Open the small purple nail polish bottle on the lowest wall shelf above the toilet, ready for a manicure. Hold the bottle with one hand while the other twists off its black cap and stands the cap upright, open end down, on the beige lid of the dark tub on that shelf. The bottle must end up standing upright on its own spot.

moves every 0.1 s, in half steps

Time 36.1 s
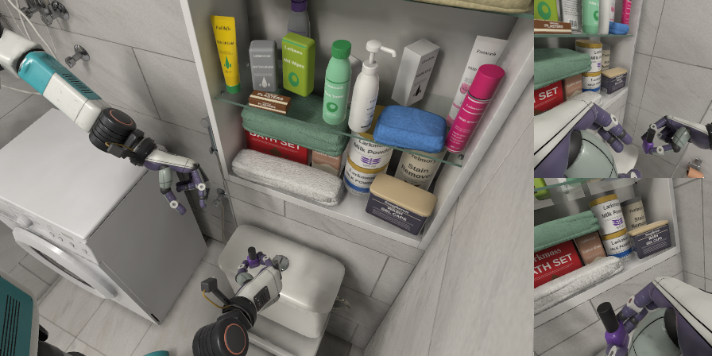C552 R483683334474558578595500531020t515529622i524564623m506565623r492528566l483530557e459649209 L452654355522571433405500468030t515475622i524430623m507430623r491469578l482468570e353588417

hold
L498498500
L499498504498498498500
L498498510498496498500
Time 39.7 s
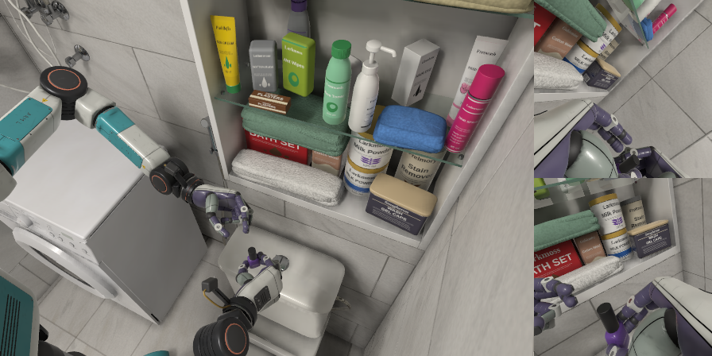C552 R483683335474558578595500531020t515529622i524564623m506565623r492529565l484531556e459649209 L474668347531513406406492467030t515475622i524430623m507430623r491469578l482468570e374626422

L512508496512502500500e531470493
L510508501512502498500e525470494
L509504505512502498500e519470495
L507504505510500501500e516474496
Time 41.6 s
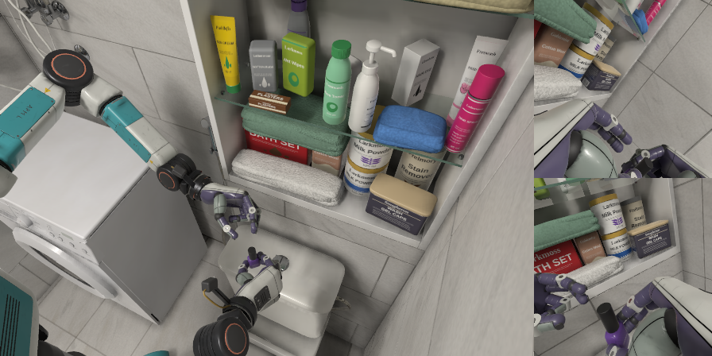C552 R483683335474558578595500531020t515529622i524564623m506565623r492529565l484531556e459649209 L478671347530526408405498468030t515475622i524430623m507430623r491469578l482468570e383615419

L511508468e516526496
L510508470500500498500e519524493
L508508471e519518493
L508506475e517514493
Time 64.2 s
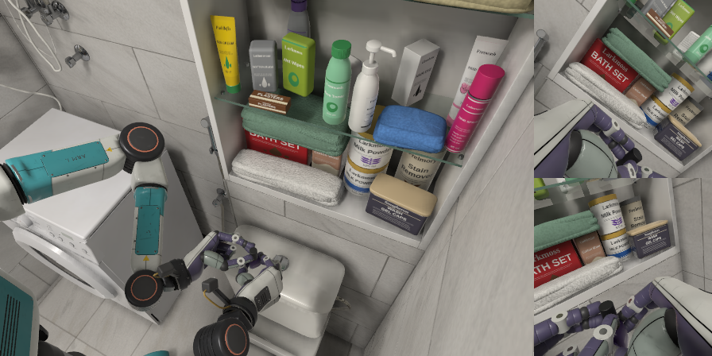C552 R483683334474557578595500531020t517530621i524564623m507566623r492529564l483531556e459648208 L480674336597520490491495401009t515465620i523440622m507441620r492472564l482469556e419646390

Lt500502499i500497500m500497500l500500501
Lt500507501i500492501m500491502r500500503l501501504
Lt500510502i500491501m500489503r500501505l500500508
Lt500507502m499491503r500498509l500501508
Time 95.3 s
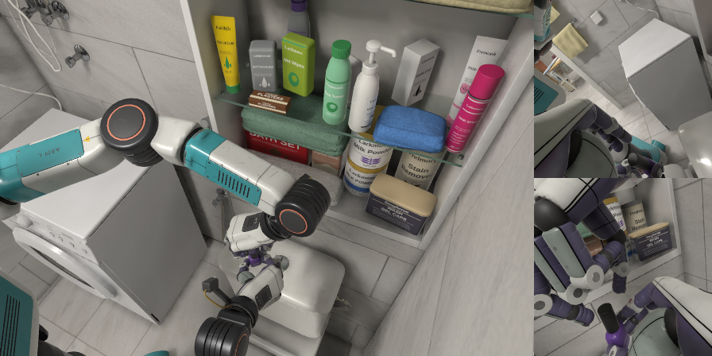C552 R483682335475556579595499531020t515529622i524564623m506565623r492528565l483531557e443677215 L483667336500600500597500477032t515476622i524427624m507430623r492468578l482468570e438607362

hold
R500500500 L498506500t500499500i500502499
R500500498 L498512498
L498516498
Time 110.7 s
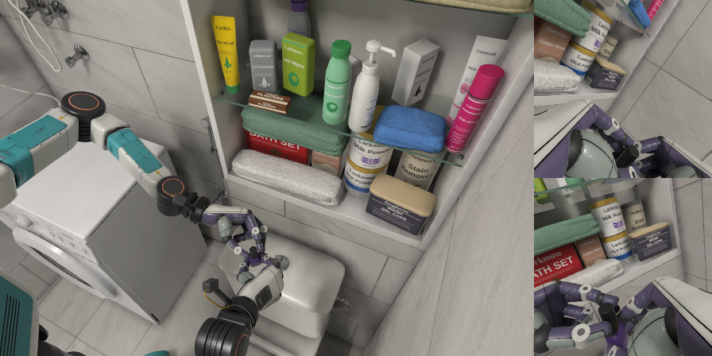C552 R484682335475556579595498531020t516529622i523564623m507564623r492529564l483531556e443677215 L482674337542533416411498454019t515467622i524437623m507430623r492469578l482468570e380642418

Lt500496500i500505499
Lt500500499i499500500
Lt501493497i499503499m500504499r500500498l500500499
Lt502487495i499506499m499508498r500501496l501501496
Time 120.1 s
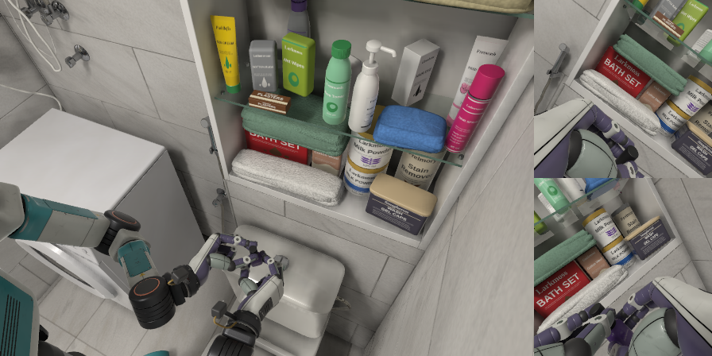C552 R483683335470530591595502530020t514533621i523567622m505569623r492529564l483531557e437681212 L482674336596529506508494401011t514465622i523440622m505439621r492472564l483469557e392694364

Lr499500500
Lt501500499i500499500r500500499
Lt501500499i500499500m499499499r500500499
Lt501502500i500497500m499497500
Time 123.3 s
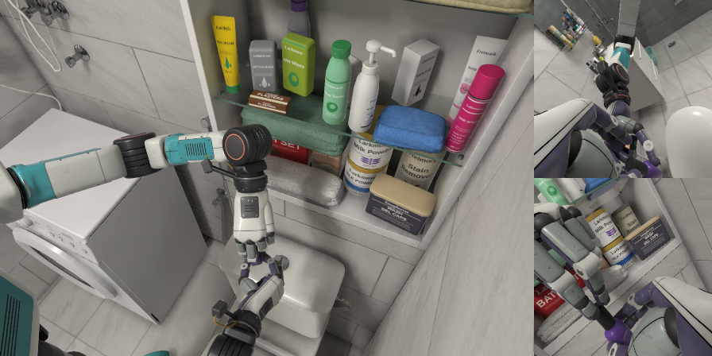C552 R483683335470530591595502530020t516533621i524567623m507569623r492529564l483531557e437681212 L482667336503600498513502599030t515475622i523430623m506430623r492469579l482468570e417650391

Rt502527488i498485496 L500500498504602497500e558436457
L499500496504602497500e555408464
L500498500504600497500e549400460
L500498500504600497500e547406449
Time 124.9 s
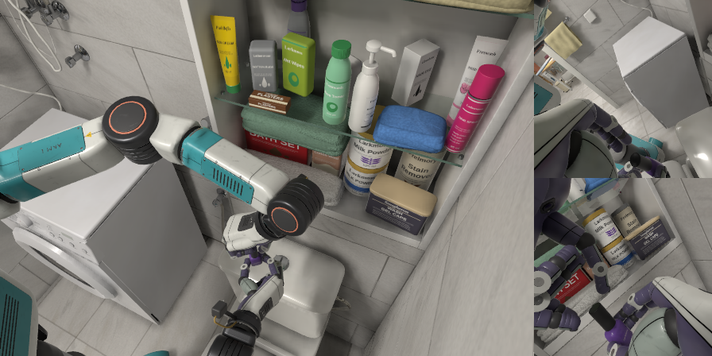C552 R483683335470530591595502530020t515532621i524567622m507569623r492529564l483531557e437681212 L482667336503600498596496473030t515475622i523430623m506430623r492469579l482467570e437609366

R498498500 L500506502502498500500
L500510502504496501500
R498498500 L500514502504496501500
L502516502504496501500
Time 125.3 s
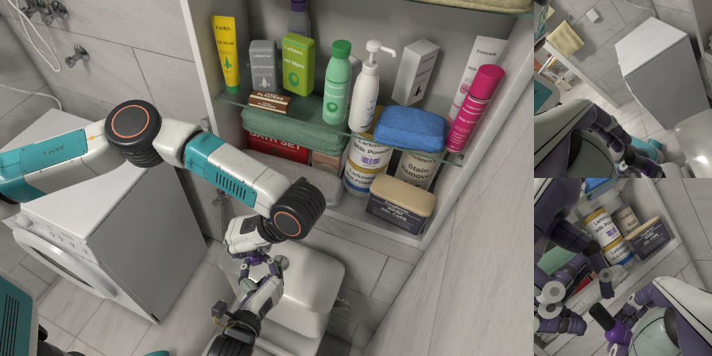C552 R483683335470530591595502530020t515532621i524567622m507569623r492529564l483531557e437681212 L483670336502600501597498476030t515475622i523430623m506430623r492469579l482467570e437611365

L502516502504496501500
L500512502504498501500
L498506500
hold
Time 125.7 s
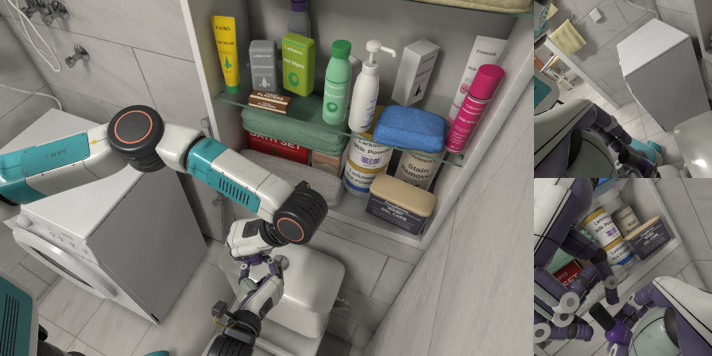C552 R483683335470530591595502530020t515532621i524567622m507569623r492529564l483531557e437681212 L483672337501600503597499477030t515475622i523430623m506430623r492469579l482467570e438613364

hold
Lt500499500i500503500m500501500
Lt500496500i500507500m500505500
hold
Lt500496500i500507499m500505500
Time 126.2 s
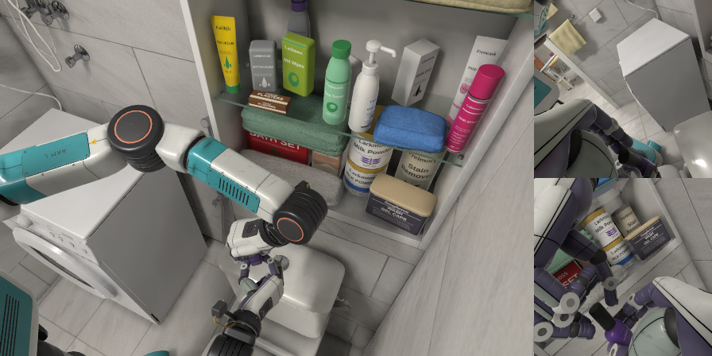C552 R483683335470530591595502530020t515532621i524567622m507569623r492529564l483531557e437681212 L483672337501600503597499477023t515472622i523435623m506434623r492469579l482467570e438613364

Lt500496500i500506499m500505500
Lm500505500
Lt500496500m500505500
Lt500496500i500503499m500505500
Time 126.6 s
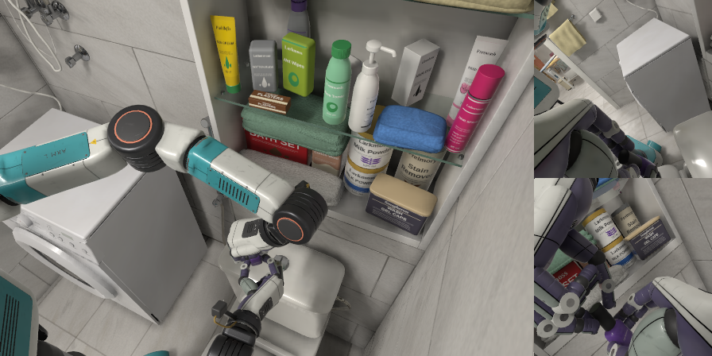C552 R483683335470530591595502530020t515532621i524567622m507569623r492529564l483531557e437681212 L483672337501600503597499477014t515469622i523441622m506439623r492469579l482467570e438613364

Lt500496500i500504499m500505500
Lt500501500i501500500m500505500
Lt500497499i500498501m500501499r500500499
Lt501490497i499501500m500503498r500501496l501501498
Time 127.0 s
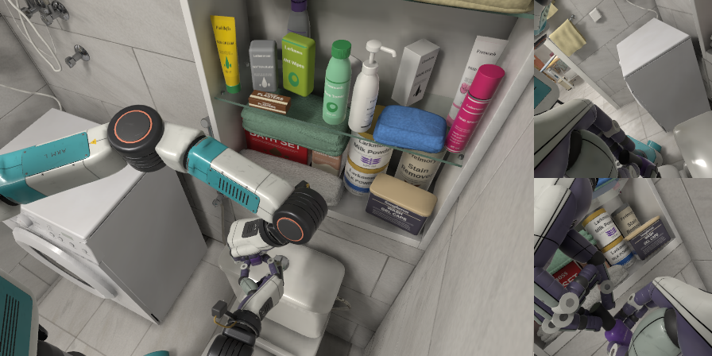C552 R483683335470530591595502530020t515532621i524567622m507569623r492529564l483531557e437681212 L483672337501600503597499477011t515468622i524441622m506443623r492469579l482467570e438613364

L500500500t501487495i499503499m500504497l501501496
Lt500494498i499501500m500503498r500501496l502501496
L500500500500496500500t500494498i499502499m500504498r500501496l502501496
L500498500500476500500t501493498i499504499m500505498r500501496l502500496
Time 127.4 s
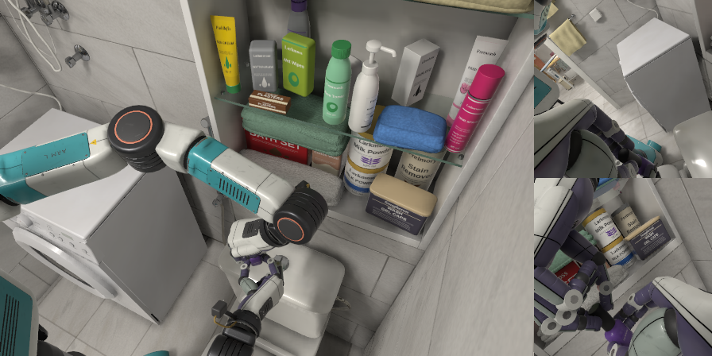C552 R483683335470530591595502530020t515532621i524567622m507569623r492529564l483531557e437681212 L483672337501600503598499478009t515465621i523440622m506442622r492470575l483469566e438613364

Rt504528488 L498498500500452500500t501492497r500501496l501501496e496502513
L498500502498424498500t501491497m500506498r500501496l501501496
L498498502497402496500t501490497i500505499r500501496l500501496
L498498502497392496500t502488496i499505499m499507497r500501496e469504575
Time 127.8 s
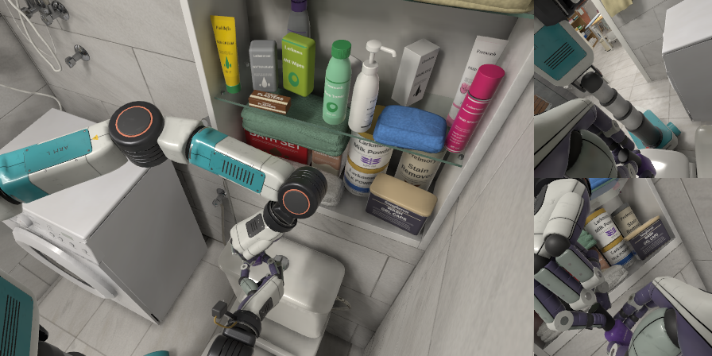C552 R483683335470530591595502530020t515532622i524567622m507569623r492529564l483531557e437681212 L483672337501600503595498531008t514465621i523441622m507442623r492471570l484470561e435615371

L498498502498398498500t502487495i499506498m499508496r500501496
L498498500498436498500t503486495m499509496r500501496l500499498
Lt503485495i499508498m499509496r500500496
Lt502488496i499506498m500508497
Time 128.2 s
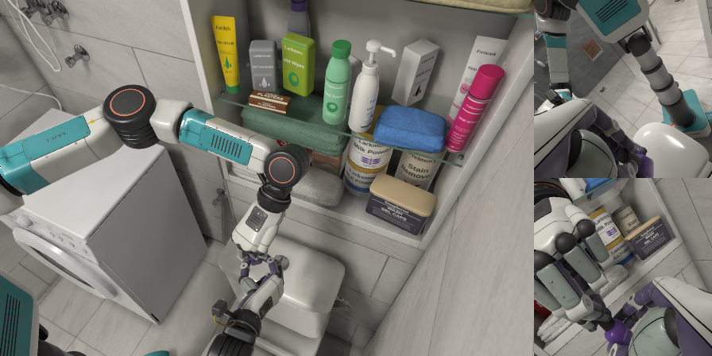C552 R483683335470530591595502530020t515532622i524567622m507569623r492529564l483531557e437681212 L483672337501600503569497572007t515464621i524441622m506443622r492472566l483469557e430615382

L498498498500500500500t502490497i499505499m500506498
L498498500r500499497
R500500502
hold
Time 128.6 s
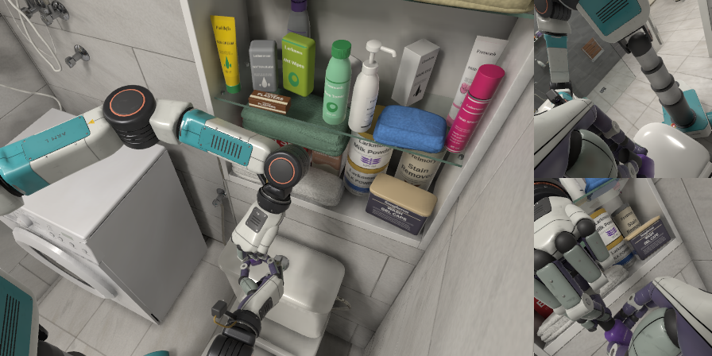C552 R483683335470530591595502530020t515532622i524567622m507569623r492529564l483531557e437681212 L483672337501600503569498572007t515465622i524441622m506443623r492471564l483469557e430615382

L498498500
hold
L498500502
L498500500
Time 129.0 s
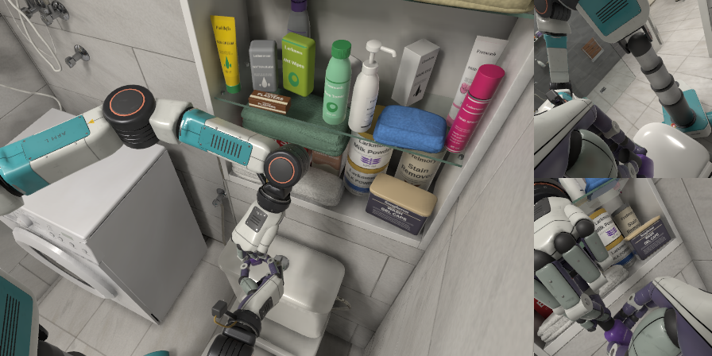C552 R483683335470530591595502531020t515532622i524567622m507569623r492529564l483531557e437681212 L483672337501600503569498572008t515465622i524441622m506443623r492471564l483469557e430615382

hold
hold
hold
Re502500500 L498498500500454498500e473490538
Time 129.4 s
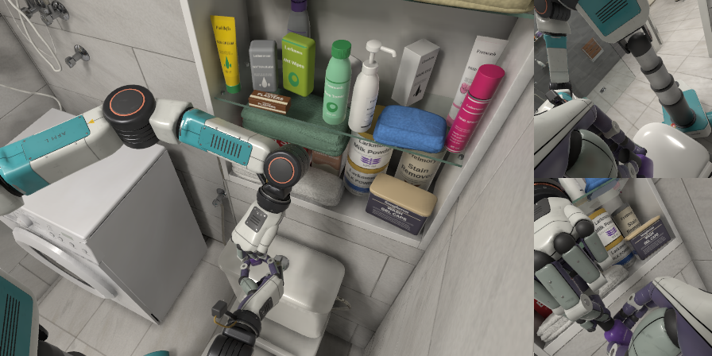C552 R483683335470530591595502530020t515532622i524567622m507569623r492529564l483531557e437681212 L483672337501600503566497575008t515465622i524441622m506443623r492471564l483469557e430615382

L498498500500408498500
L497496505499390496500t502488496e430480585
L496498503497390496500t502487495i499506498m500507497e428468575
L498498498497396496500t502485494m500508496
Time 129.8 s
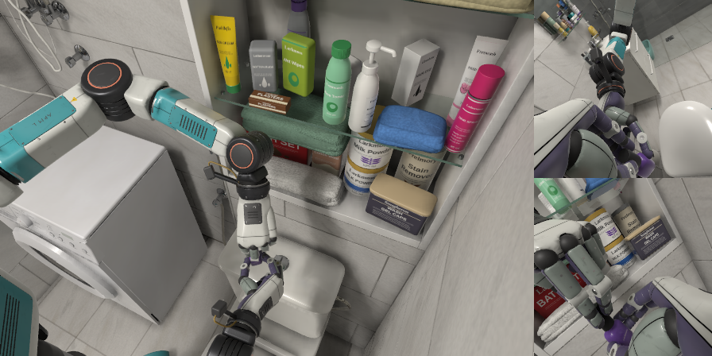C552 R483683335470530591595502530020t515532622i524567622m507569623r492529564l483531557e438681212 L482672337500600504491496600007t515465622i524441622m506443623r492471564l483469557e417610398

L498498498497402496500i499507498e443444539
L498498500497414496500m499508496
Rt505528487m498485494 L498496498497432496500
L499498496499442496500e489418477
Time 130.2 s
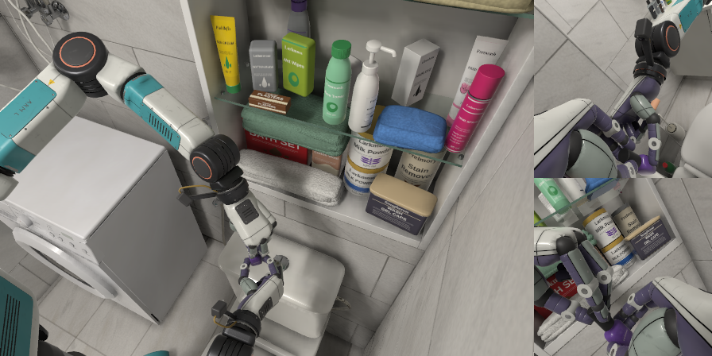C552 R483683335470530591595502531020t515532622i524567622m507569623r492529564l483531557e438681212 L482672337501600503437498578007t515464621i524441622m506443622r492471564l483469557e408597402

L500498498500444498500e499396452
L498498498500448498500
L496498501500456498500e505416437
L496498501500460500500e503458463
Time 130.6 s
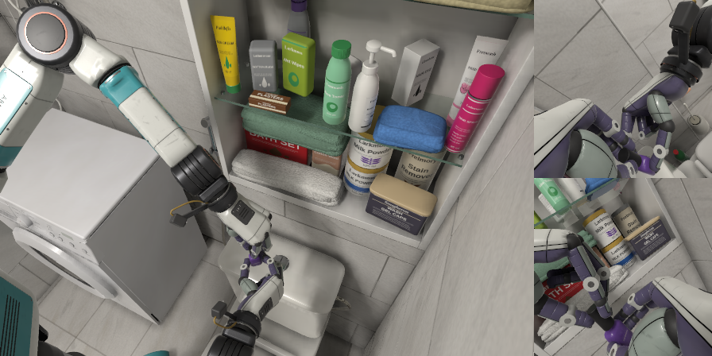C552 R483683335470530591595502531020t515532622i524567622m506568623r492529564l483531557e438681212 L482672337501600503413499550007t515464621i524441622m506443623r492471564l483469557e409577391

L498498500500462500500e502498498
L498498500500462498500e501524520
L498500498500452498500e504542528
L498500498500430498500e518546513
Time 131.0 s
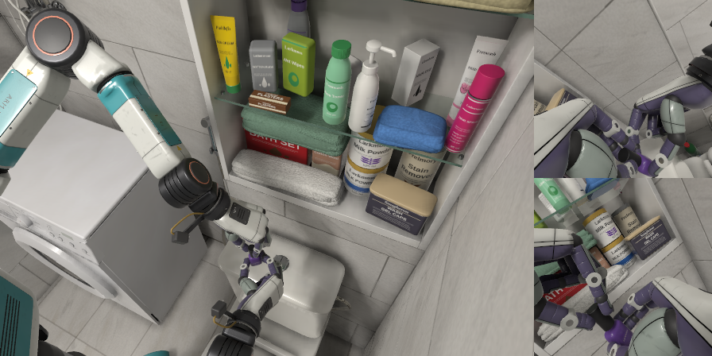C552 R483683335470530591595502531020t515532622i524567622m506568623r492529564l483531557e438681212 L482672337500600502401500517007t515464621i524441622m506443623r492471564l483469557e409581393

L500496500499408496500
L502496498499398496500e552502444
L499498496502392498500
L499498496502390498500e560500416
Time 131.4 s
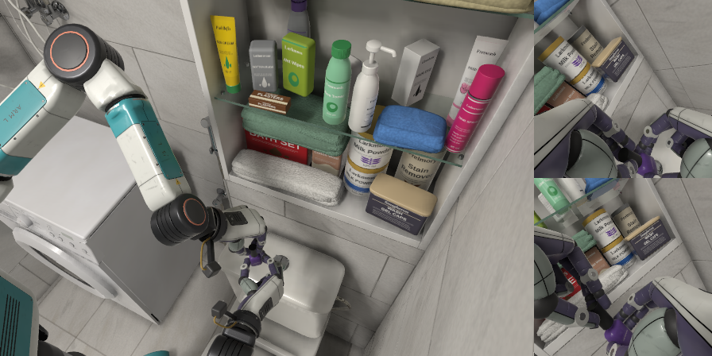C552 R483683335470530591595502530020t515532622i524567622m506568622r492529564l483531557e438681212 L482671337501600502418502443006t516464621i524441622m506443622r492471564l483469557e419584384

L500498498500390498500t503486495i498508498
L500498500500390498500
L498498498502390498500
L500498498502390498500
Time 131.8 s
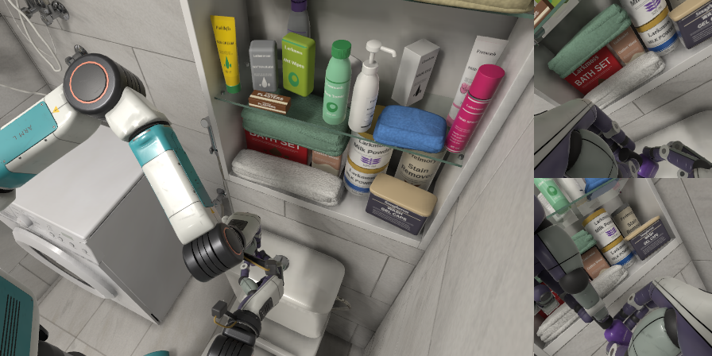C552 R483683335470530591595502530020t516532622i523567622m506568622r492529564l483531557e438681212 L483671337501600502487502401006t517464621i524441622m506444622r492471564l483469557e430588369

L500500498500398498500t500489496i498506498m500505498
L498500498500438500500t500496499i499502500m500502500r500500499
L498498500500480500500t500501500i500499500m500499500r500500501l500500501
Lr499500500l499500500
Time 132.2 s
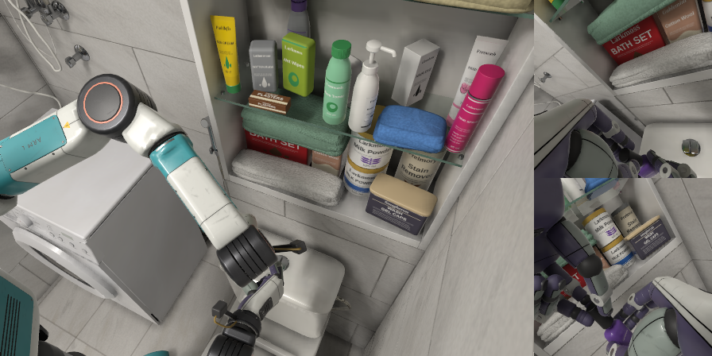C552 R483683335470530591595502531020t516532622i523567622m506568622r492529564l483531557e437681212 L482671337501600502526502403009t517465622i524440622m506443623r492471565l483469557e434594363

Li500499500m500499499r500500499l501500500
R502500500t503528487 L502502500t500500499i500499500m500499499r500500499l501500500
R504500499 L502500500t500502500i500497501m500496500l501500500
Lt499507500i500490501m500491500r500500503l500500502
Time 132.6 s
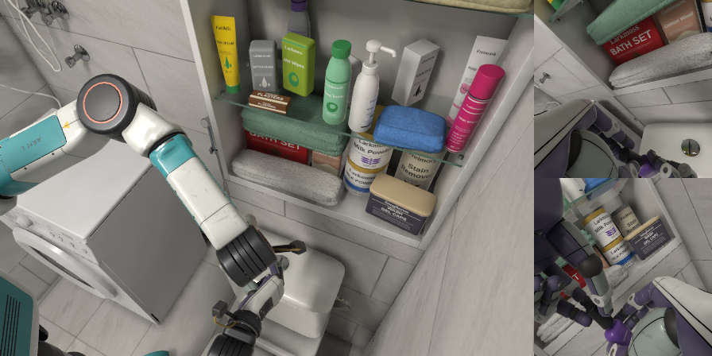C552 R483683335471530591595502530020t515532622i523567622m506568622r492529564l483531557e438681212 L483671337501600502525502403013t517467621i524438623m506441622r492471564l483469557e434594363

Lt498511500i500489500m500487500l499500506
L500500500t498508500i500493500m500491501r499499509l500499510
L498500500t499504500l500500506
Li500501499r499499505l501500506
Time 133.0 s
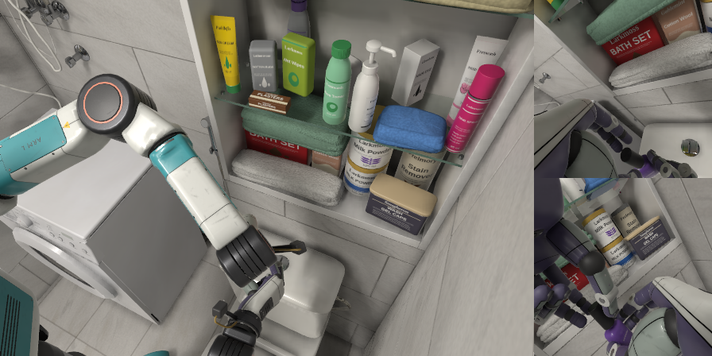C552 R483683335470530591595502530020t515532622i523567622m506568622r492529564l483531557e438681212 L483671336501600502525502403031t515476622i524429623m506430623r492470573l482469565e434594363

Lr500499503l500500505
Lr500499503
Lr500499503
Ll500499502
hold
L500498500500502500500
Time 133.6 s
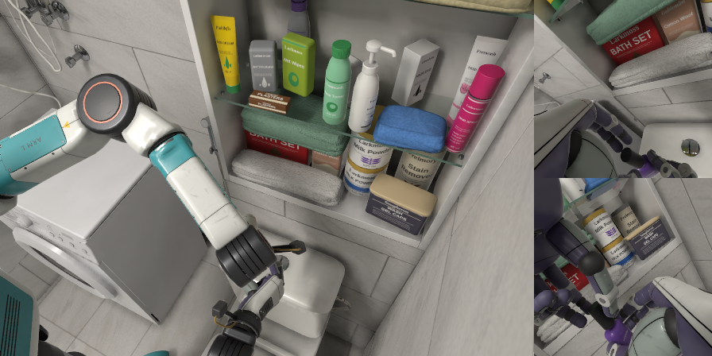C552 R483683335470530591595502530020t515532622i523567622m506568622r492529564l483531557e438681212 L483671336501600502525502403031t515476622i524430623m506430623r492469578l482469570e434594363

L498498500499520496500l500499501
L498498498499540490500e483474523
L498498500498556484500
L498498502495564481500e469492565
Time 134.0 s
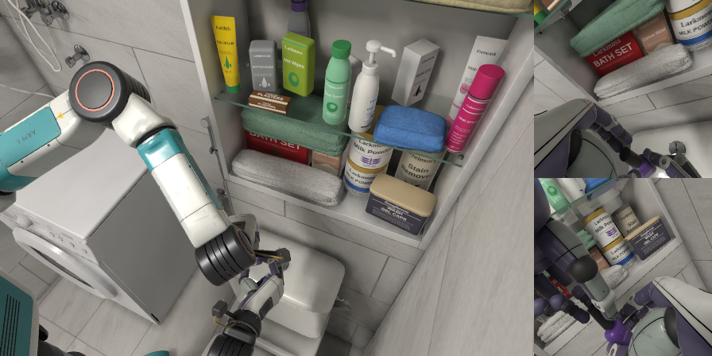C552 R483683335470530591595502530020t515532622i523567622m506568622r492529564l483531557e438681212 L483671336508600500498500400031t515476622i524430623m506430623r492469578l482468570e431590368

Rt502528487m500486495 L497500505493566479500
L497500507488564473500
L495500505483562470500
L495502505481558466500
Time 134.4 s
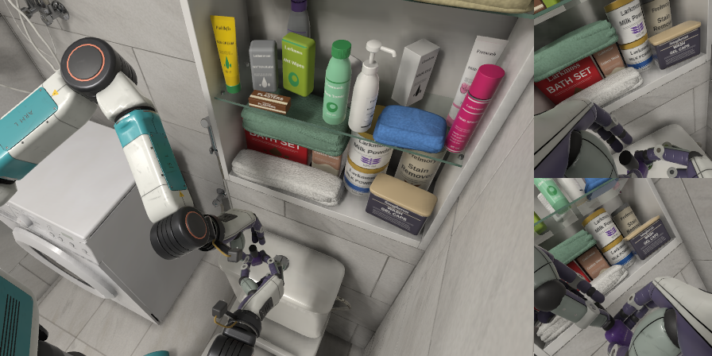C552 R483683335470530591595502530020t514532622i524567622m506569623r492529564l483531557e438681212 L483671337524596484451498413031t515475622i524430623m506430623r492469578l482468570e421590386

L495506507474554463500e426552604
L495508509468548462500e413584612
L495506509462542461500
L498506510458536462500
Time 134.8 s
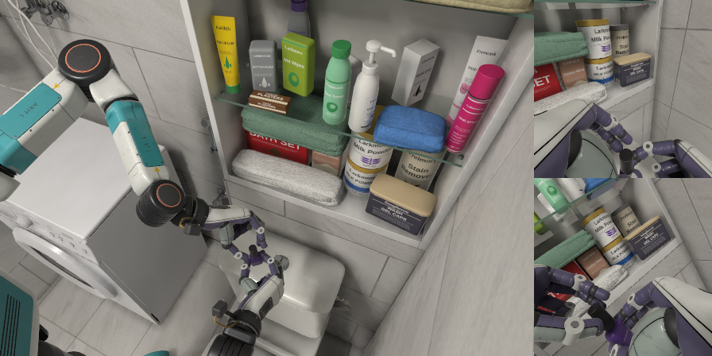C552 R483683335470530591595502530020t514532622i524567622m506569623r492529564l483531557e438681212 L483672337538580453422500438030t515475622i524430623m506430623r492469578l482468570e403605408

L497508508459528468500
L497510508466518475500t500499500i499501500m500502500e431594539
Rt505528487m499485494 L499506508480508485500t500496500i499504500m500505500
Lm500506500
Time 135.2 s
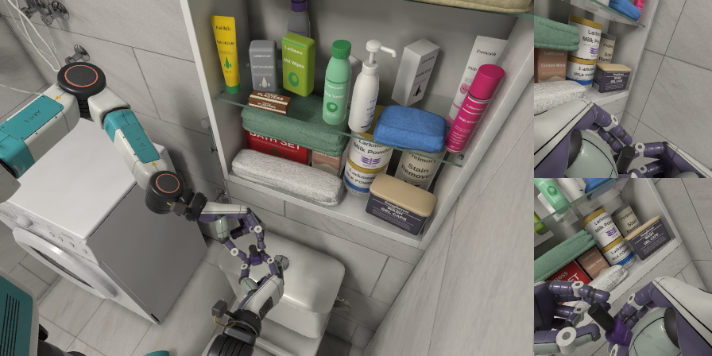C552 R483683335470530591595502530020t514532622i524567622m506569623r492529564l483531557e438681212 L482672337541558430413502450028t515474622i524431623m506432623r492469578l482468570e389622417

Lt500496500i500504500m500506500
Lt499496500i500504500m500506500
Li500504500m500506500
L500500500t500496501i500504500m500506500
